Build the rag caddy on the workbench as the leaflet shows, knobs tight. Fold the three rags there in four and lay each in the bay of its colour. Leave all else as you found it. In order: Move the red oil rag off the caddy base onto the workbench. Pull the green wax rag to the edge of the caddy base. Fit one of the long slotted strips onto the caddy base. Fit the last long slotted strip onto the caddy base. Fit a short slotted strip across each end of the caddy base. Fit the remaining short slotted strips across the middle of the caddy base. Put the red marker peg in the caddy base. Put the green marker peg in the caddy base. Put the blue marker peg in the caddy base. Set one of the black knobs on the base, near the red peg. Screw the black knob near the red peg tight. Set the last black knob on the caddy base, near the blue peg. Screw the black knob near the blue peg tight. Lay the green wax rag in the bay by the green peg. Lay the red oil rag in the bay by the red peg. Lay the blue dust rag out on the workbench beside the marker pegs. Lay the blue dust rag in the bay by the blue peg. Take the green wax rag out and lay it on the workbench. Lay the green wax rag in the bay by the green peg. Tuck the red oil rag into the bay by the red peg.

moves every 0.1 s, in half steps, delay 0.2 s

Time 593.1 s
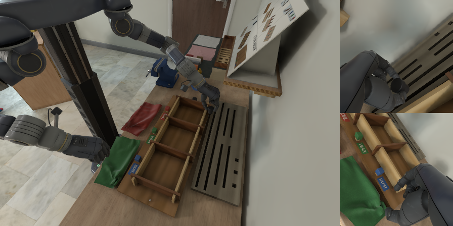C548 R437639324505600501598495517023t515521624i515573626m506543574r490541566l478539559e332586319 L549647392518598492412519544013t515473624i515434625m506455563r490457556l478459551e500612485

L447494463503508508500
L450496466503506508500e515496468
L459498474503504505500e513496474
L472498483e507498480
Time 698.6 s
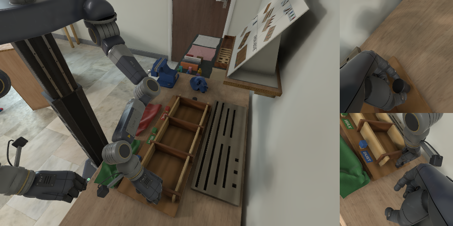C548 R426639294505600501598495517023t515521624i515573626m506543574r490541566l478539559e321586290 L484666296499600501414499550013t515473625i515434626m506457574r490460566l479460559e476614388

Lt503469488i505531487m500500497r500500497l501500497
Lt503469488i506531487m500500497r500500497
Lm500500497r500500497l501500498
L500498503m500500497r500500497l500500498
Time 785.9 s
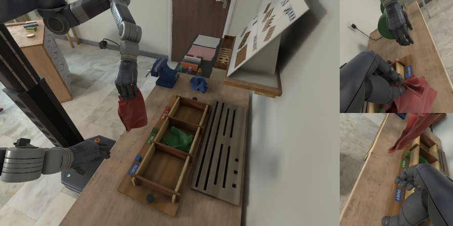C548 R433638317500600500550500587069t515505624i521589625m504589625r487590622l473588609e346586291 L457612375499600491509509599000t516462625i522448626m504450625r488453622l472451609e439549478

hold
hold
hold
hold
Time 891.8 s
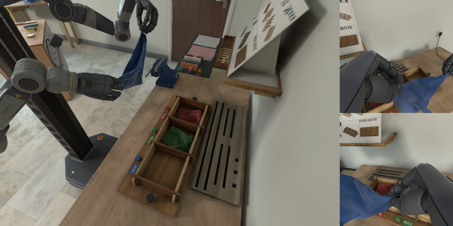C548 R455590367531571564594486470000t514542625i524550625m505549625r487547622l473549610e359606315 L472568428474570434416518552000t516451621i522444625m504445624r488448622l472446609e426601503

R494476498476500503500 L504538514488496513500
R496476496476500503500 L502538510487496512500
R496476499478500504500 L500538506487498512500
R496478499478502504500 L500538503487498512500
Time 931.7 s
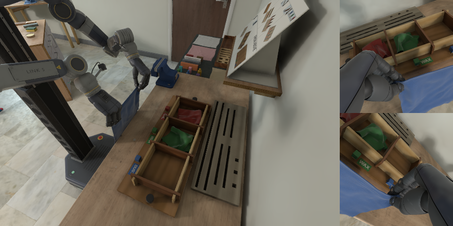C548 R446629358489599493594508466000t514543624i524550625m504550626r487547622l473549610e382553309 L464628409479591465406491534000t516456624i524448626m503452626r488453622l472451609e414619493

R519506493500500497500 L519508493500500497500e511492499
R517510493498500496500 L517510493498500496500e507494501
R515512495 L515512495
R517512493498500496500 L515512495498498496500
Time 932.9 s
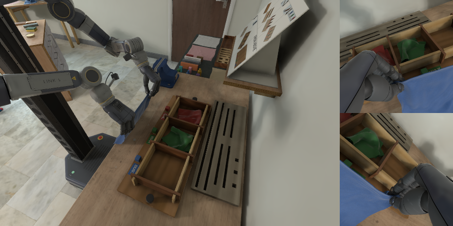C548 R458637353494599491594502466000t514543624i524550625m504550626r487547622l473549610e386560312 L477637404484591463406498534000t516456624i524448626m503452626r488453622l472451609e415619491

R510518495498500493500 L511518497498500493500
R511518497498500493500 L510520495498500493500
R511518497498500493500 L510520495497500495500
R508520497497500495500 L508518497495500493500
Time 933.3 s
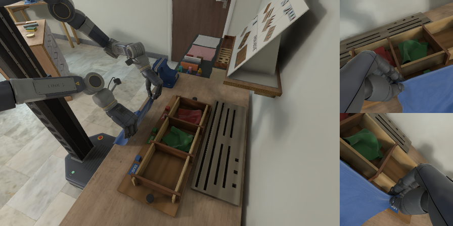C548 R461641352499599489594497466000t514543624i524550625m504550626r487547622l473549610e386563312 L480641403489591461406503534000t516456624i524448626m503452626r488453622l472451609e413620490

R508520497495500493500 L510518498497500492500
R508518497498500493500 L510518498498500493500
R508512497500500494500 L507514495498500496500
R505508497498500496500 L505508497498498496500
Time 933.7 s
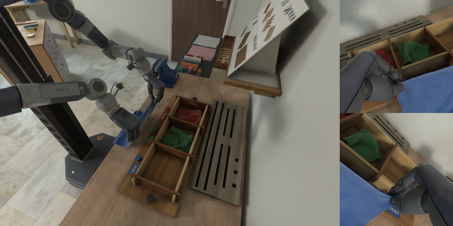C548 R464646351504599487594492466000t514543624i524550625m504550626r487547622l473549610e387567313 L483645402493591459406508534000t516456624i524448626m503452626r488453622l472451609e411622490

R500504500
L499500501
hold
hold
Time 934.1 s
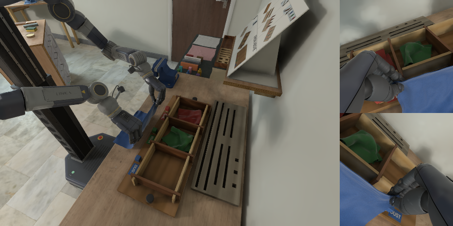C548 R466647351506599487593490466000t514543624i524550625m504550626r487547622l473549610e387568314 L484647401495591459406510534000t516456624i524448626m503452626r488453622l472451609e410622489

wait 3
R500498500
hold
R499498501
hold
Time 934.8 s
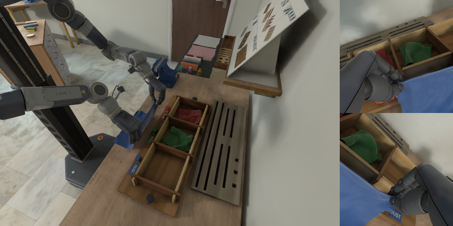C548 R466647351506599486593490466000t514543624i524550625m504550626r487547622l473549610e387568314 L484647401495591458406511534000t516456624i524448626m503452626r488453622l472451609e410622489

hold
R492502503500500497500e503500503 L493502502500502497500
R488506505498500493500 L488506505497502495500
R483510507495502490500 L485510508497502492500
R478512510497502489500 L481512510497502489500
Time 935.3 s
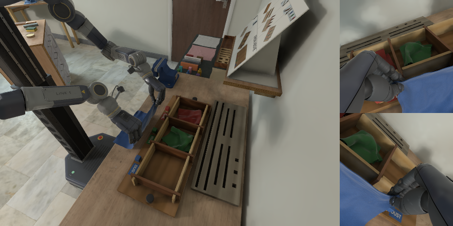C548 R465648351508599486593487466000t514543624i524550625m504550626r487547622l473549610e387569314 L483648402497591458407513534000t516456624i524448626m503452626r488453622l472451609e408624489

R478514510497502489500 L478514510495502488500e456516504
R478514510495502488500 L479512508495500488500
R478514510495500488500 L481514510496500486500
R478514510495500488500 L479514511496502486500
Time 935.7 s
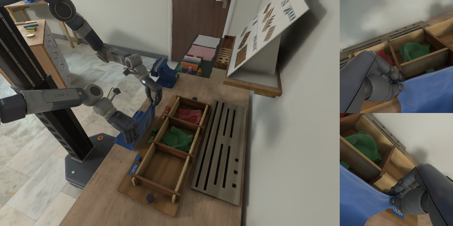C548 R461651353517597483591478465000t514543624i524550625m504550626r487547622l473549610e386574313 L480651404504589455409522534000t516457624i524448626m503452626r488453622l472451609e398628490

R479512511494502486500e502520507 L479514511495502488500
R478512513494502486500 L478512510495502488500
R478512513494502486500 L477514511496502486500
R478512513495500485500 L479510511496500486500
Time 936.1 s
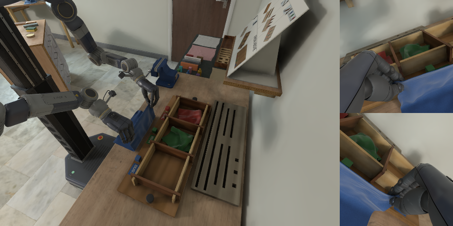C548 R457654355526594478588468466000t514543624i524550625m504550626r487547622l473549610e385579314 L476654406513587452412532535000t516457624i524448626m503452626r488453622l472451609e385632487

R478512513495500485500 L481508510495500485500e456504495
R478512510495502488500 L481510510495500485500e471496520
R479514511495502488500 L481514512495500488500e485490538
R480514514494500486500 L478514513497502489500e496486550
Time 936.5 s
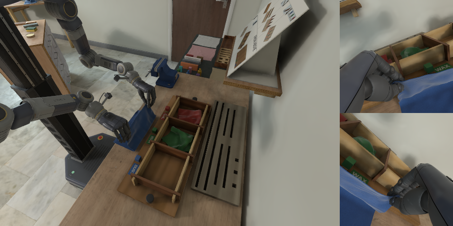C548 R453656358536590474584457466000t514543624i524550625m504550626r487547622l473549610e384585316 L472656407523583449416544533000t516457624i524448626m503452626r488453622l472451609e375633486

R480514514494500486500 L479516511497500489500e500484551
R479514511495502488500 L478514510495500488500e501484544
R478514510497502489500 L478514510495502488500e498486536
R478514510497502489500 L479514508495502488500e497488530
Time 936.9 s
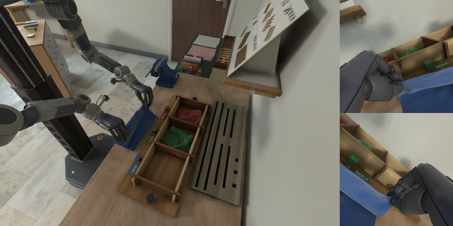C548 R449659360544585470579448468000t514543624i524550625m504550626r487547622l473549610e384591319 L469659410530579446421552532000t516457624i524448626m503452626r488453622l472451609e374629496

R481514510495500488500 L482514508497500489500
R481514510494500489500 L479514508497500489500
R479514511495502490500 L479514508495502490500
R479514511497502489500e488532516 L481514507495502490500
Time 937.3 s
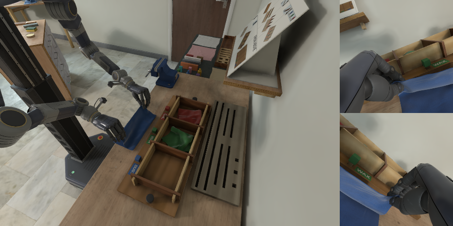C548 R445663362551580467574440470000t514543624i524550625m504550626r487547622l473549610e384596323 L465662411537574444426560531000t516457624i524448626m503452626r488453622l472451609e372627502

R481516510497500489500e482536514 L482516508497500489500e513488522
R482516508495500490500e481534512 L482516508497500489500e514490520
R482516508495500490500e480532514 L482516508497500492500e515490516
R482518508497500492500e480530514 L483516507497500492500e515490513
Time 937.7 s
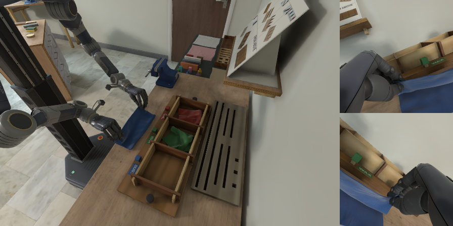C548 R441666364557574465569433471000t514543624i524550625m504550626r487547622l473549610e381603326 L461666413542569441431567529000t516457624i524448626m503452626r488453622l472451609e375624507

R482518508497500492500e480528514 L483518507497500492500e516494509
R482518508497500492500e480528514 L483518507498500493500e515496508
R482518508498500493500e480526514 L483518507498500493500e516496506
R483518507497500495500e480524514 L485516505497500495500e516496503
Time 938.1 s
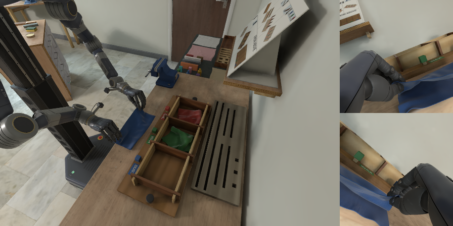C548 R438670366561570463564429473000t514543624i524550625m504550626r487547622l473549610e376610329 L458670415546565440435571527000t516457624i524448626m503452626r488453622l472451609e378623510

R488514505497500495500e479522511 L488514505497500495500e514498502
R490508505e483516507 L492508503e513498501
Re490508502 L494504500
R497500500
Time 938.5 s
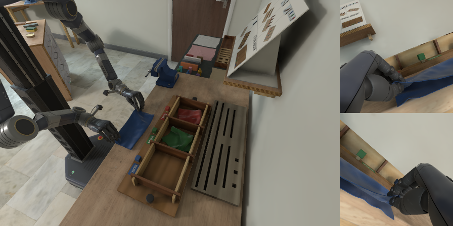C548 R436673367564567462562426474000t514543624i524550625m504550626r487547622l473549610e372615332 L456673416549562439438574526000t516457624i524448626m503452626r488453622l472451609e381622511

hold
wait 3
R496500502 L496498502
R493500502e486508501 L492498503e509494505
R490500502e479512500 L490500505e513492509
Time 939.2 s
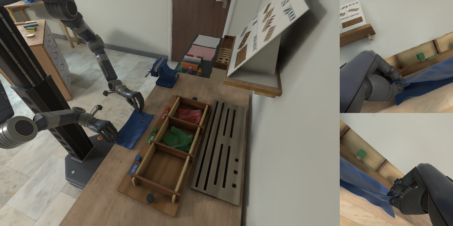C548 R435673367564567462562426474000t514543624i524550625m504550626r487547622l473549610e371615331 L456673416549562439438574526000t516457624i524448626m503452626r488453622l472451609e381622511

R492500500e482510500 L490500502e510494506
hold
R497498500i496488495 L497498500
Rt502514494i497492496m500496497r500502500l499502500 L497498500t501486494i496509496m501503497r500498500l500497500
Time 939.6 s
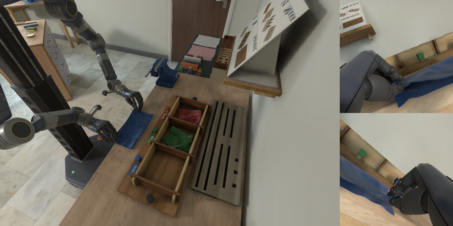C548 R434673368564567462562426474000t514543624i524550625m504550626r487547622l473549610e368617331 L454673416549562439438574526000t516457624i524448626m503452626r488453622l472451609e383620512

R497498500t502504498i498498499m500500498r500505500l499505500 L497496500t500495498i497504498m501499499r500496500l500496500e512496505
R497496500t501491500i498510500m500510499r500513501l498512500 L497496500t500509500i499492499m500488500r500488500l501491500e516494506
R497494500t501496501i499504500m500504500r500506500l500505500 L497494500t500505501i499499499m501495500r500494500l500494500e513494503
R497494500t502487501i498512499m500511500r501508499l501509500 Lt500514501i498491499m501488500r500490500l500489500
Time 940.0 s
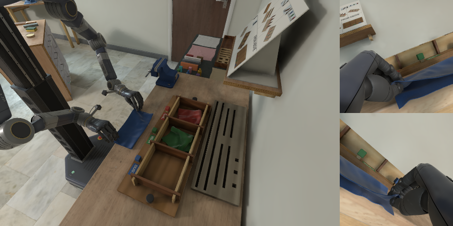C548 R434673368564567462562426474000t514541624i522553626m504554625r487554622l472555610e368617331 L454673416549562439438574526000t515458624i522445626m503447625r488448622l472446609e384620513

R497494500t501495500i499505500m500504500r500503500l501504500 L497494500t500506500i499496500m501496500r500496500l500494500
Rt500491500i500509500m500509500r500509500l501509500 L500494500501504501500t500509500i500491500m500491500r500491500l501492500
R500496500t500498500i500502500m500502500r500504500l500504500 L500494500504506501500t500502500i500497500m500498500r500496500l500496500
R497496500t500495500i500505500m500505500r500507500l500507499 L497494500506508502500t500505500i500494500m500494500r500493500l500493500
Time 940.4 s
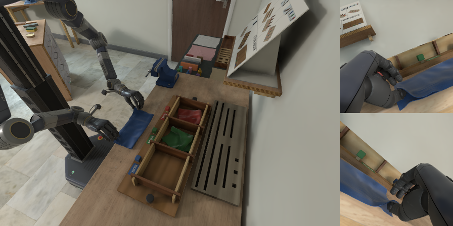C548 R434672368564567462562426474017t515531625i521563625m504563625r487562622l472564610e368616331 L454672416548563439438574527016t515469625i521438625m504438625r488438622l473436609e386619514

R494496500i500503500r500503500l500503499 L496494502506508502500t500503500i500497500m500497500r500497500l500496500
R490496499t500495500i500504500m500504500r500504500l500505500 L492496506506508502500t500505500i500496500m500496500r500496500l500495500
R486498501 L488498508506508502500
R483500501t500497500i500503500m500503500r500503500l500503500 L485500508506508502500t500503500i500497500m500497500r500497500
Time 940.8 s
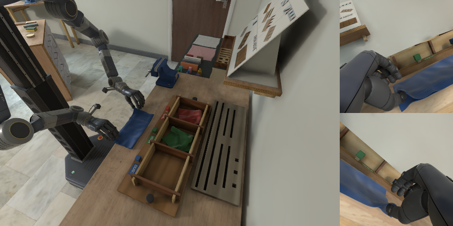C548 R433671368564567462562426474027t515526625i521568625m504568625r487568621l472570609e368616330 L454671417543566439439571534026t515474625i521432625m504432625r488432622l473430609e388616517

R482502500t500497500i500503500m500503500r500503500l500502500 L484500509506508502500t500503500i500497500m500497500r500497500l500498500
R482502500 L482502508506508502500
R480504501t500498500i500502500m500502500r500502500l500502500 L484502509506508502500t500502500i500498500m500498500r500498500l500498500
R482504500 L485502508506508502500
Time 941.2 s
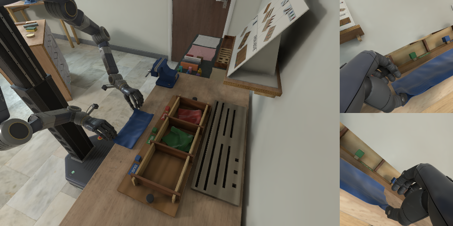C548 R430672368564567462562426474034t515523625i521571625m504571625r487572621l472573609e367616330 L450671419538570439439568541033t515477625i521429625m504429625r488428622l472427609e389612520

R483502498 L486502506506506502500
L490502505504504501500
R494500500
hold
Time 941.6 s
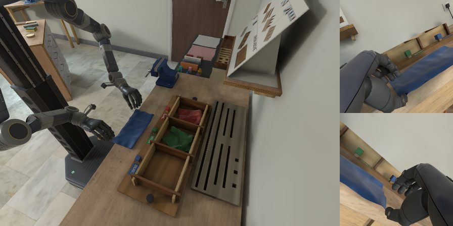C548 R427672368564567462562426474036t515522625i521572625m504572625r487573622l472575609e366617330 L448672421534573441440565546035t515478625i521428625m504428625r488427622l472426609e390610522

hold
L499498499
hold
R499498499501500501500t500499500r500501500l500501500 L499496499501502501500t500501500r500499500l500499500
R500494497505498507500 L498490496506504502500
R500488494506496514500t500499500i500501500m500501500r500501500l500501500 L500484494510506504500t500502500i500498500m500498500r500498500l500498500
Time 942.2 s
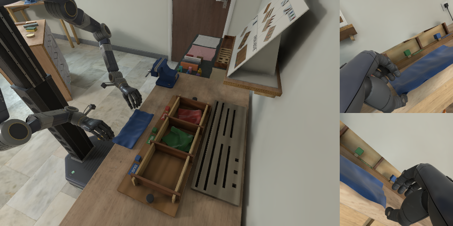C548 R426672368564567462562426474036t515522625i521572625m504572625r487573622l472575609e366616330 L448672420534573441440565547035t515478625i521428625m504428625r488427622l472426609e391609523

R497486492508496521500t500499500 L501478496512508505500
R497484492511496523500t500498500i500502500m500502500r500501500l500501500 L500476494513512506500t500502500i500498500m500498500r500498500l500498500
R498484490513494525500r500501500 L500476492515512508500
R498484490511492523500t500498500i500502500m500502500r500502500l500502500 L501476490515512508500t500502500i500498500m500498500r500498500l500498500
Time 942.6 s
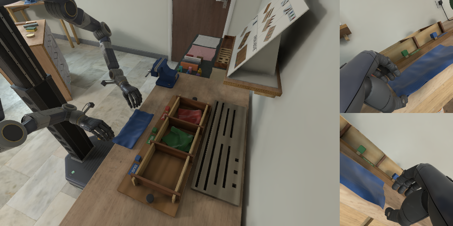C548 R426670367556576467571436472038t515521625i521573625m504573625r487574622l472576609e366611323 L448669420528579445441559555039t515480625i521426625m504426625r487425622l472424609e392607525

R499484489510490522500i500501500 L501478490513512506500
R499486489508488521500i500501500m500501500l500502500 L501482487514512505500t501502500i500498500m500498500r500498500l500498500
R499488489508484521500r500501500 L502484486514512505500
R499490489507482519500t500498500i500501500m500501500r500501500 L503486481512512505500t500502500i500498500m500498500l500498500
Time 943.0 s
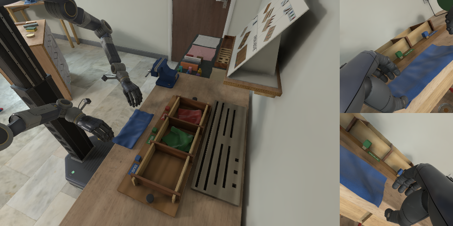C548 R426668365543587477583452472042t515519625i521575625m504575625r487576622l472578609e366601314 L448665418518586452444549566043t514482625i521424625m504424626r487423622l472422609e393606525

R501490487505480518500i500501500r500501500 L503490481513512503500t500502500r500499500
R501492487505478515500i500502500m500502500r500502500l500502500e508434470 L503492481513512503500t500502500i500498500r500498500l500498500
R501492487505478515500e501436472 L504492480511514502500i500499500m500499500
R501492490505478515500t501499500e483452474 L504494480511514502500t500502500i500498500m500498500r500498500l500498500
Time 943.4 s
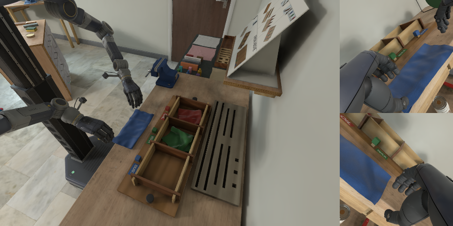C548 R426666363532594487592466483044t514517625i521576625m504576625r487577622l472579609e367588307 L449662414511591460449540576047t515484625i521422625m504422626r487422622l472420609e397608521

R502494489505478515500i500501500e473462476 L503494481511512502500i500499500e536500481
R501496487505476512500t500498500i500501500m500501500r500501500l501501500e470464479 L502494477510512501500t500502500i500498500r500498500e534500480
R501494487505476510500i500501500e471466482 L502496477510514501500i500499500m500499500e544492478
R498496487505476507500t500498500i500502500m500502500r500502500l500502500e476468484 L504498477511514502500t500502500i500498500m500498500l501498500e551488476
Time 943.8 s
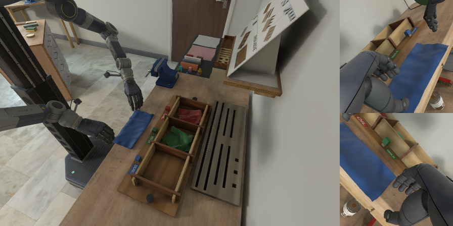C548 R426665361523597495597477498047t515516625i521578625m504578626r487578622l472580609e362578301 L450661410505594467456532584050t515486625i521420625m504420626r487420622l472418609e406607518

R499498489504474504500l500501500e484468488 L504498477513514501500e552486474
R499502489504474501500t500498500i500502500m500502500r500502500l500502500e480478490 L504500474511514499500t500502500i500498500m500498500r500498500l500498500
R499504489504474498500l500501500 L504502474511514499500
R495504490504474496500t500498500i500501500m500501500r500502500l500501500 L503502476511514499500t500502500l500499500
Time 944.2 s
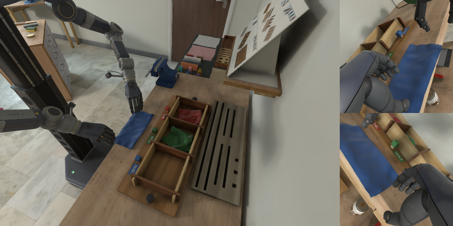C548 R426665358518598502597481517051t515514625i521580625m504580626r487580621l473582609e357572298 L451661405501597475465524591054t515488625i521418625m504418626r487418622l473416609e417604512

R495506490505476491500i500501500m500501500l500501500 L502502477510514498500i500499500m500499500
R494508492506478490500i500502500m500502500 L502504477510514498500t500502500i500498500m500498500r500498500l500499500
R494508492505478488500t500499500m500501500l500501500 L504506477510514498500l500499500
R494510492505478486500t500498500m500501500r500501500l500501500 L504508477508514500500l500499500
